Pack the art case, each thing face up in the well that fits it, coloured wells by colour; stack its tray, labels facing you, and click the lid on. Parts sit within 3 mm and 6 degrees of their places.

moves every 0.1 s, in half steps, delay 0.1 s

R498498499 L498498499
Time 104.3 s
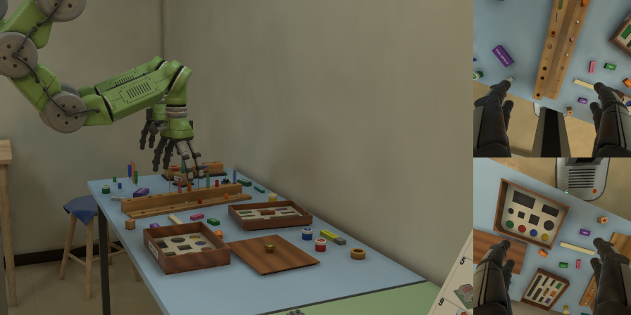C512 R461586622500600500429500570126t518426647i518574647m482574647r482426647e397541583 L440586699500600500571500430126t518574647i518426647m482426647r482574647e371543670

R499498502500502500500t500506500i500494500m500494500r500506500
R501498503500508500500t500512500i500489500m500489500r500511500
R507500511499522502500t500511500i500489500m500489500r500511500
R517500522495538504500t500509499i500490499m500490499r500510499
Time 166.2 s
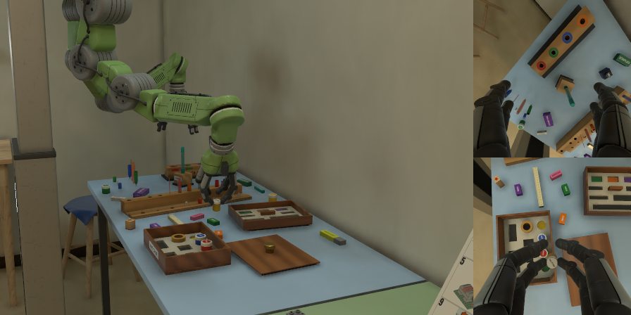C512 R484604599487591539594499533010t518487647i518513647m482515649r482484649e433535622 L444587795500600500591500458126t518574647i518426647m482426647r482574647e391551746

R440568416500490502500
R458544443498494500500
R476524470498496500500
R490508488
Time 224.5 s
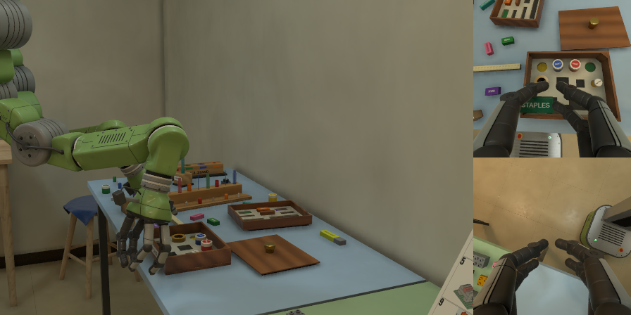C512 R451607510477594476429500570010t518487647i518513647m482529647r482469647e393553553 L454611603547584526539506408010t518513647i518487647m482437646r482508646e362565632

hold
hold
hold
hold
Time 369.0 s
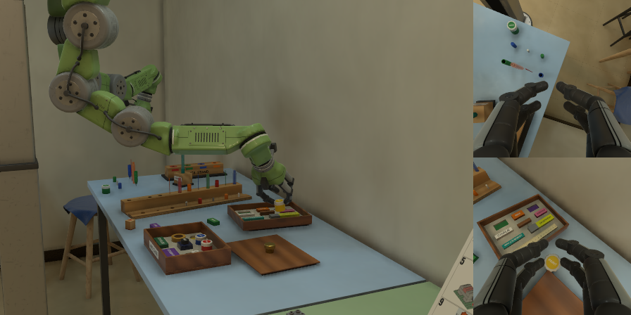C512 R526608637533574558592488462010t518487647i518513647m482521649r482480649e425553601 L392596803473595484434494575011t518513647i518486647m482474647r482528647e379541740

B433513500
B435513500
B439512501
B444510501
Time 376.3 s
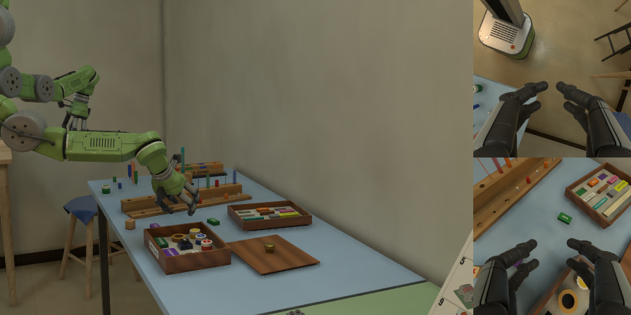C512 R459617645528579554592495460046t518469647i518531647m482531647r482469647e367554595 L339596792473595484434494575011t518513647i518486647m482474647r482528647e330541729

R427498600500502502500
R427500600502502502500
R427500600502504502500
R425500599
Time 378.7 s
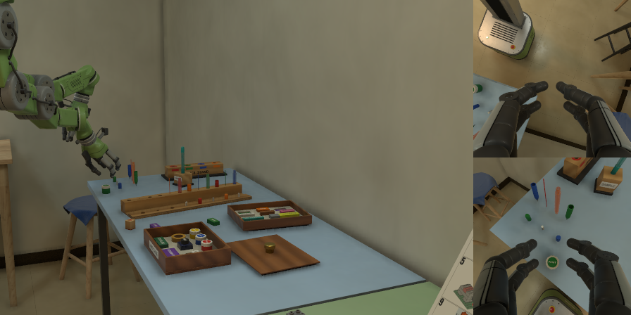C512 R384617749528582550587500451046t518469647i518531647m482532647r482469647e358543645 L339596792473595484434494575011t518513647i518486647m482474647r482528647e330541729

hold
hold
R500506498
R501516496
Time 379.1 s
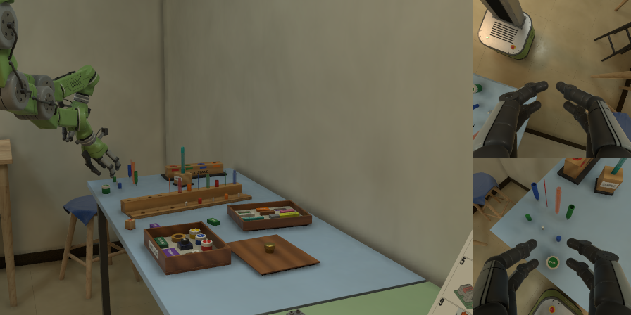C512 R384618750528582550587500451046t518469647i518531647m482532647r482469647e358543645 L339596792473595484434494575011t518513647i518486647m482474647r482528647e330541729

R499536496
R499550496
R498542498
R498524498
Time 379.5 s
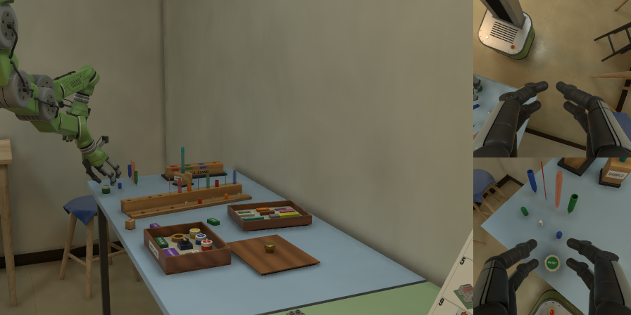C512 R384627750528582549587500451046t518469647i518531647m482532647r482469647e358545648 L339596792473595484434494575011t518513647i518486647m482474647r482528647e330541729

R498508498
hold
R499498496
hold
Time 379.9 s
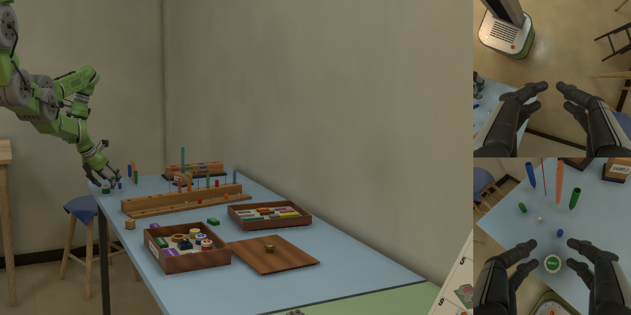C512 R384628750528582550587500451046t518469647i518531647m482532647r482469647e358545648 L339596792473595484434494575011t518513647i518486647m482474647r482528647e330541729

Rt500509500i500492500m500491500r500508500
Rt500517500i500490501m500490501r500510501
Rt500516500i500490501m500490501r500510501
Ri500490500m500489500r500510500
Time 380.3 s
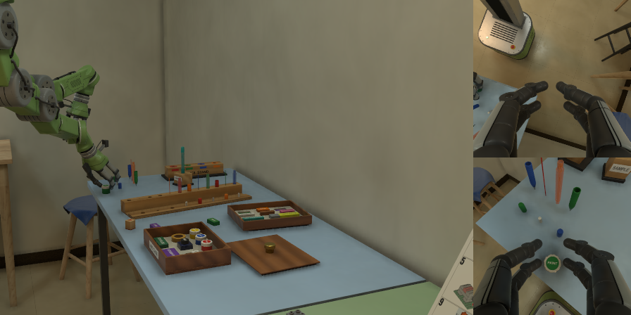C512 R384628750528582550587500451024t518484647i518523648m482523648r482477648e358545648 L339596792473595484434494575011t518513647i518486647m482474647r482528647e330541729

Ri500490499m500490499r500510499
Rm500487498r500513498
Rm500487497r500513497
hold
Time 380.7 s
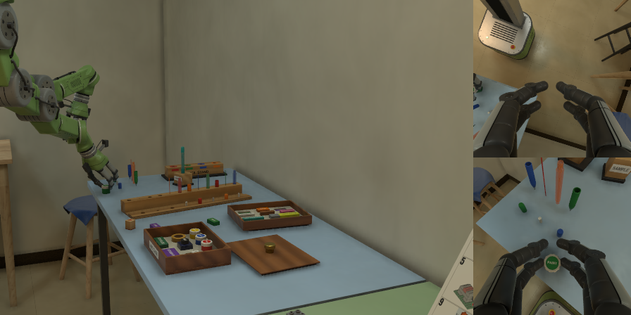C512 R384628750528582550587500451011t518487647i518513647m482520649r482479649e358545648 L339596792473595484434494575011t518513647i518486647m482474647r482528647e330541729

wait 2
R506492491502502500500
R515482482502506500500
R535460461502512500500
R557442436502518498500
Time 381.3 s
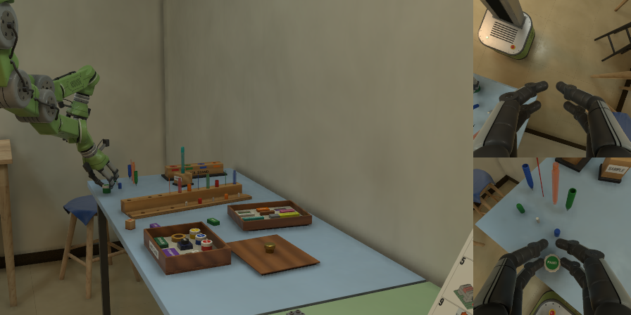C512 R386626747529582549586501448010t518487647i518513647m482520649r482479649e359546643 L339596792473595484434494575011t518513647i518486647m482474647r482528647e330541729

R575440415502524500500
R583448404502526500500
R585468400502528498500
R585486400502530498500
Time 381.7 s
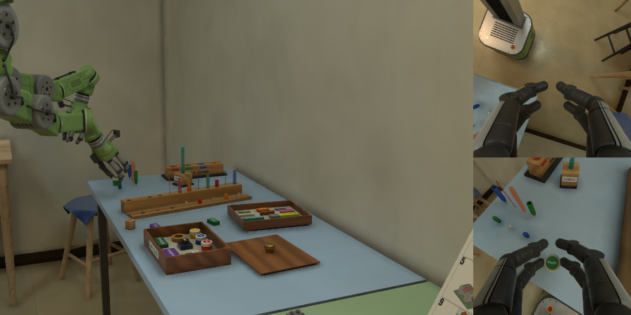C512 R402614729537581546576502435010t518487647i518513647m482520649r482479649e361549625 L339596792473595484434494575011t518513647i518486647m482474647r482528647e330541729

R585496400502530498500
R583498398502530498500
R580500394502530498500
R578500393504528499500
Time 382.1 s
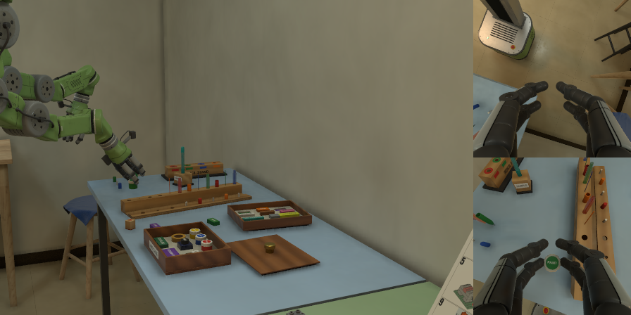C512 R422613705547580537558504419010t518487647i518513647m482520649r482479649e362551612 L339596792473595484434494575011t518513647i518486647m482474647r482528647e330541729

R576500393504528499500
R574500393502530498500
R572500392500530498500
R572500392502530498500
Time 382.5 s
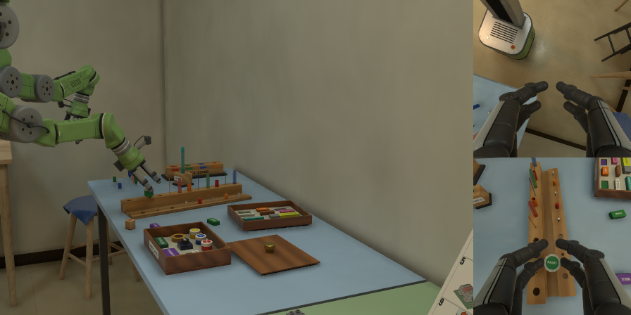C512 R437614685553579530542506410010t518487647i518513647m482520649r482479649e360552602 L339596792473595484434494575011t518513647i518486647m482474647r482528647e330541729

R570498392503530496500
R569500388503528496500
R567500385503528496500
R565500387500530498500
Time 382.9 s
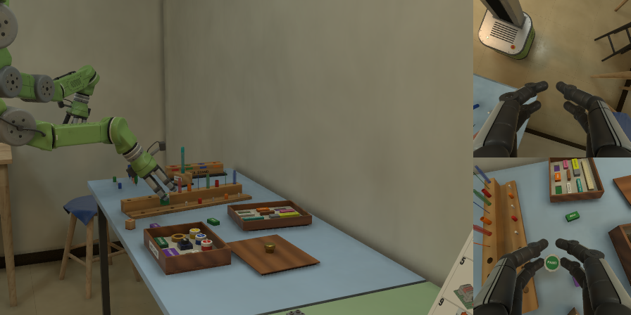C512 R452614662559578520523508403010t518487647i518513647m482520649r482479649e359552597 L339596792473595484434494575011t518513647i518486647m482474647r482528647e330541729

R563500387500530498500
R561500384501530496500
R560500382501528496500
R560500382501528496500
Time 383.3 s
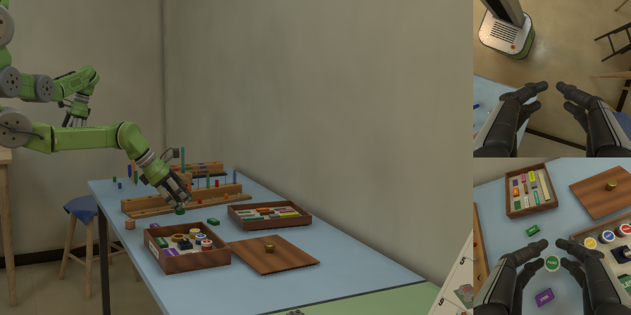C512 R468614634564577507500509400010t518487647i518513647m482520649r482479649e360553595 L339596792473595484434494575011t518513647i518486647m482474647r482528647e330541729

R558500382503530496500
R556500381501530496500
R554500379501530496500
R552500379500528498500
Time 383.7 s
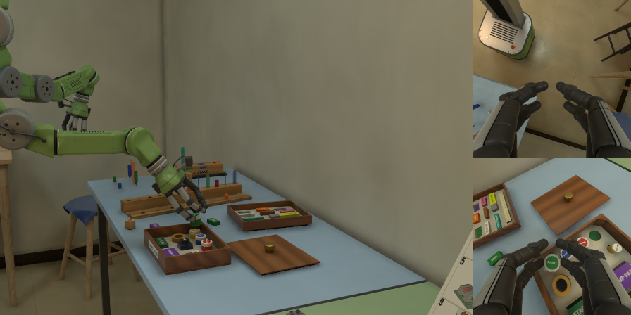C512 R479614612565576496481511402010t518487647i518513647m482520649r482479649e365553594 L339596792473595484434494575011t518513647i518486647m482474647r482528647e330541729

R546500390500526498500
R539498407501522496500
R524498437498514498500
R511498467498508500500
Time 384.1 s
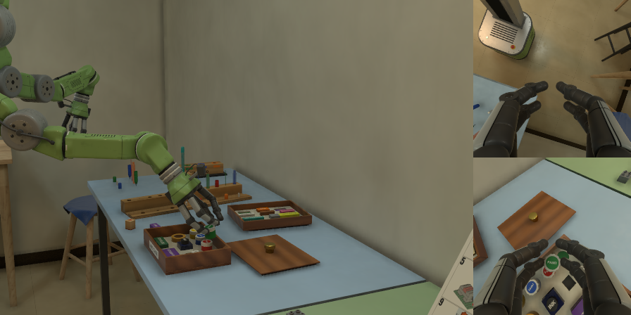C512 R488614590565575486465512407010t518487647i518513647m482520649r482479649e372553593 L339596792473595484434494575011t518513647i518486647m482474647r482528647e330541729

R502498486
R501500494
hold
hold
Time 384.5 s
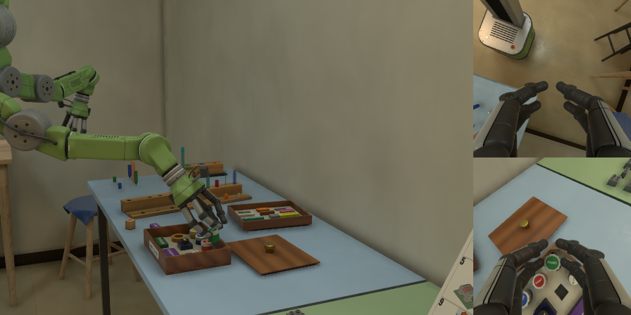C512 R489614588564575484463511408010t518487647i518513647m482520649r482479649e373553593 L339596792473595484434494575011t518513647i518486647m482474647r482528647e330541729

R498498498
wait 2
R498504500
R498508500
R498520500
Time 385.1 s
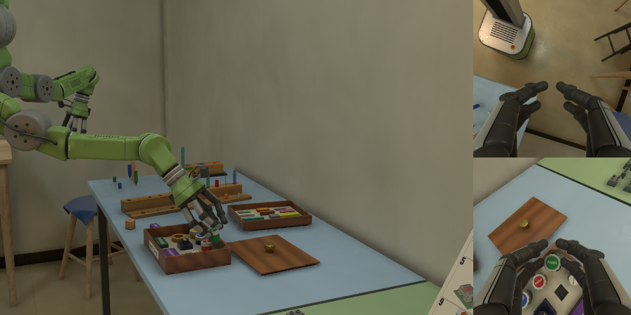C512 R489614588564575483463511408010t518487647i518513647m482520649r482479649e373554593 L339596792473595484434494575011t518513647i518486647m482474647r482528647e330541729

R498530500
R498538498
R498536498
R496528497
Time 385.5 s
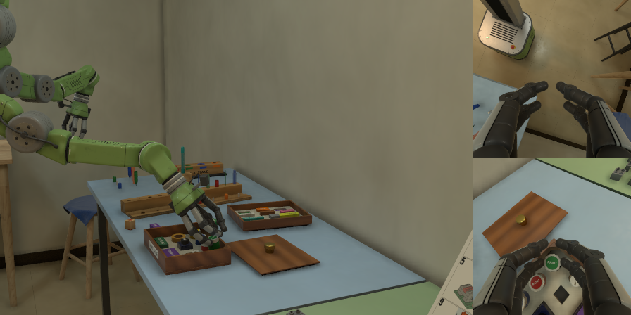C512 R489621588564575483463511408010t518487647i518513647m482520649r482479649e374556593 L339596792473595484434494575011t518513647i518486647m482474647r482528647e330541729

R498514500
R496506497
R496500497
R494500497
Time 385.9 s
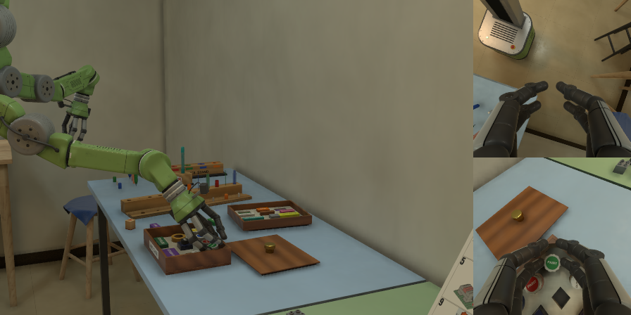C512 R488624588564575483463511408010t518487647i518513647m482520649r482479649e374556593 L339596792473595484434494575011t518513647i518486647m482474647r482528647e330541729

R494500497
R498502498499500504500
R502502498497500508500
R504502501496500510500
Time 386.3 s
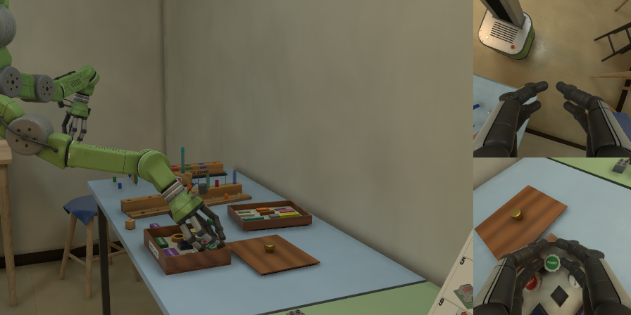C512 R488625588563576483463510408010t518487647i518513647m482520649r482479649e375556593 L339596792473595484434494575011t518513647i518486647m482474647r482528647e330541729

R504502501496500510500
R502502500
hold
hold
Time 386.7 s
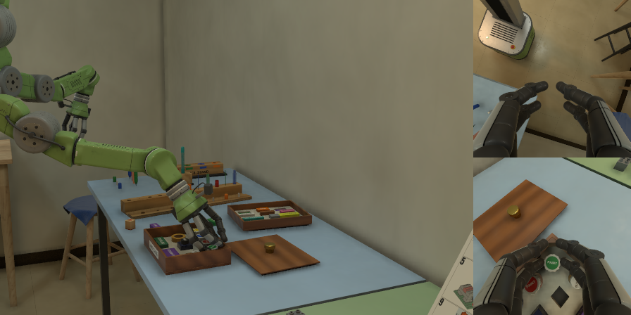C512 R489625588559578481463506408010t518487647i518513647m482520649r482479649e378555593 L339596792473595484434494575011t518513647i518486647m482474647r482528647e330541729

hold
Rt500498500m500503500r500494500
Rm500505500r500491500
Rt500499500m500506500r500489500
Rm500503500r500495500
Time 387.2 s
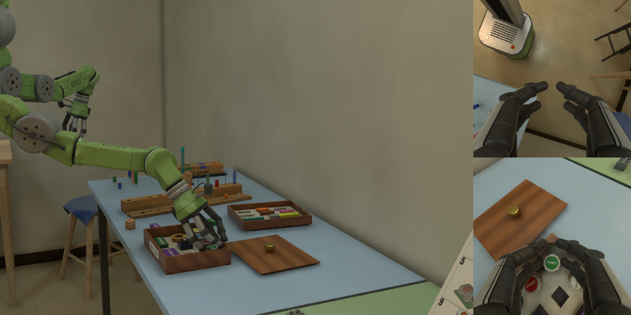C512 R489625588559578481463506407012t518485647i518513647m482523649r482474649e378555593 L339596792473595484434494575011t518513647i518486647m482474647r482528647e330541729

Rm500500499r500501499
Rr500506498
Rm500499499r500504499
Rm500500499r500502499
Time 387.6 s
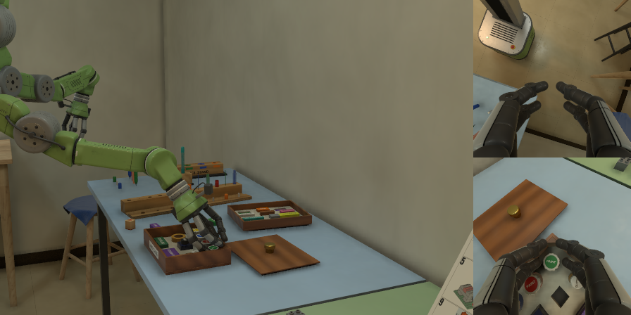C512 R489625588559578481463506407012t518485647i518513647m482524647r482475647e378555593 L339596792473595484434494575011t518513647i518486647m482474647r482528647e330541729

Rr500500499
Rm500501499
hold
Rr500499500
hold
hold
R498500498
hold
hold
R498500500
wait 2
R498492498t500492500i500510500m500498500r500503500
R498484498t500487500i500514500m500503500r500499500
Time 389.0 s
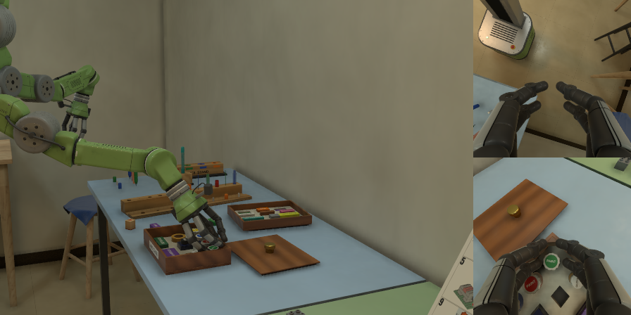C512 R489625588559578481463506407012t518485647i518513647m482524647r482474647e377555593 L339596792473595484434494575011t518513647i518486647m482474647r482528647e330541729

R498472500500498500500
R497466506500496502500
R490474525501490504500
R480486545501480506500
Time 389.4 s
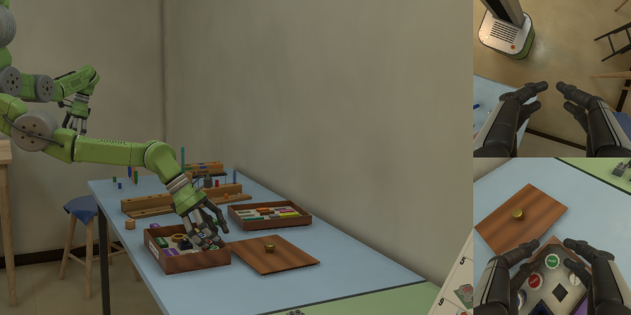C512 R488620589559579483465506407038t518473647i518527647m482527647r482473647e376553594 L339596792473595484434494575011t518513647i518486647m482474647r482528647e330541729

R466496569500466510500
R451500589502456512500
R444498596502452514500
R438498595499450516500
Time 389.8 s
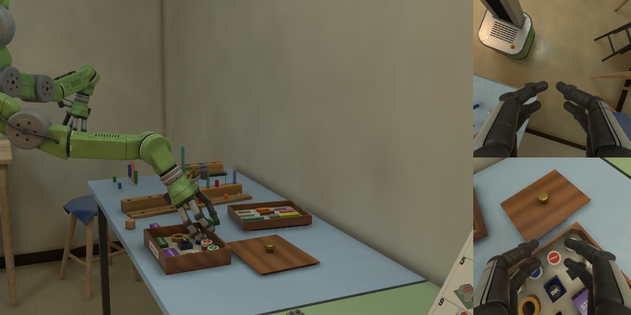C512 R480619606555583498490505401039t518472647i518527647m482527647r482473647e370552595 L339596792473595484434494575011t518513647i518486647m482474647r482528647e330541729

R432498594497450516500
R427498589498450514500
R424498583496448513500
R418500580495448515500
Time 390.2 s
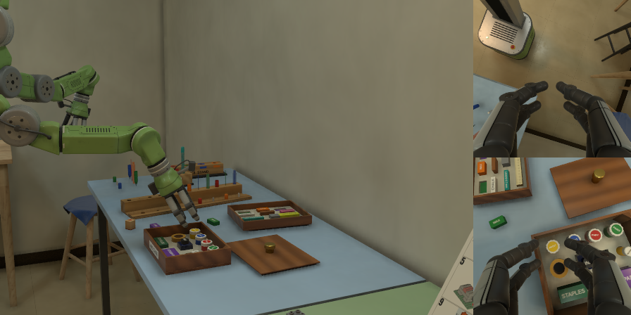C512 R465619627544589514526502403039t518472647i518527647m482527647r482473647e364551595 L339596792473595484434494575011t518513647i518486647m482474647r482528647e330541729

R413500575493450515500
R408500570492450513500
R403500563490450513500
R399500559490450513500
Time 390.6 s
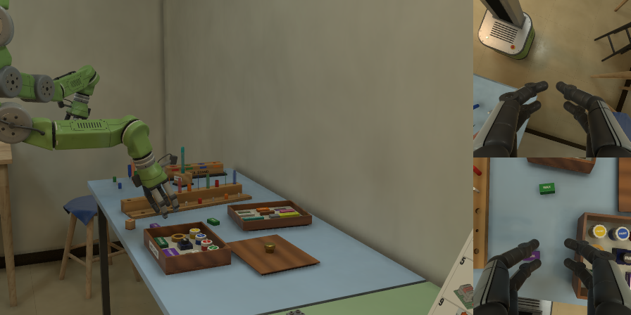C512 R445619643529593521559500419039t518472647i518527647m482527647r482473647e359549595 L339596792473595484434494575011t518513647i518486647m482474647r482528647e330541729

R407498548492456511500
R423500536493464507500
R450500522495476505500
R474500510497488504500
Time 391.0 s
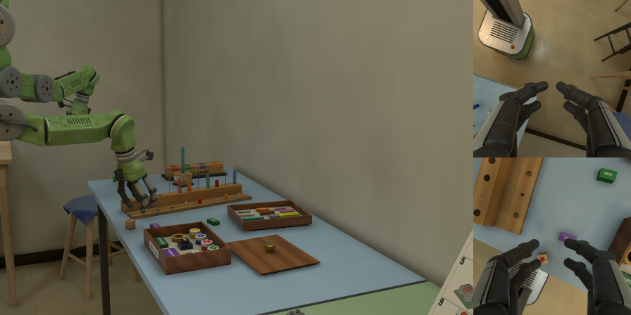C512 R427619653517596521580499440039t518472647i518527647m482527647r482473647e355547594 L339596792473595484434494575011t518513647i518486647m482474647r482528647e330541729

R489500502
R494500499
hold
hold
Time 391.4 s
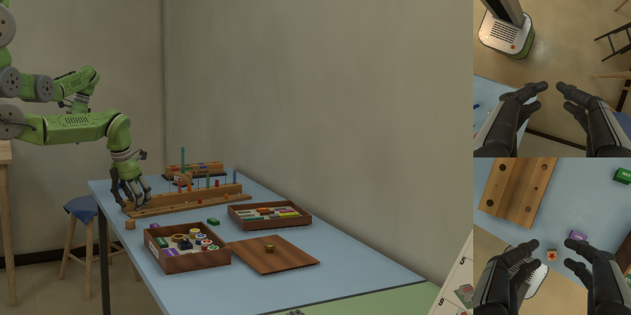C512 R425619654515597521582500443039t518472647i518527647m482527647r482473647e355547594 L339596792473595484434494575011t518513647i518486647m482474647r482528647e330541729

hold
R498508498
R498518498
R498536498500498500500
R498548498
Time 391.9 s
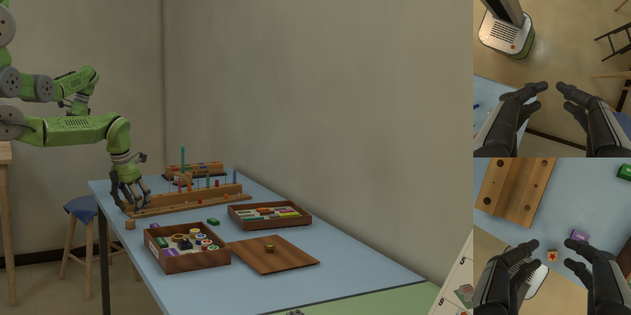C512 R425625654514597521582500443039t518472647i518527647m482527647r482473647e355549594 L339596792473595484434494575011t518513647i518486647m482474647r482528647e330541729

R498542498
R498526498
R498512498
hold
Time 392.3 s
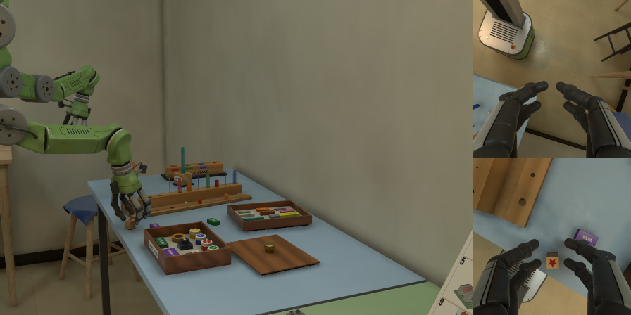C512 R424630654514597521582500443039t518472647i518527647m482527647r482473647e356551594 L339596792473595484434494575011t518513647i518486647m482474647r482528647e330541729

hold
Rt500511500i500491500m500491500r500509500
Rt500515499m500492501r500508501
Rt500512500i500490500m500491501r500508501
Ri500491500m500490500r500509500
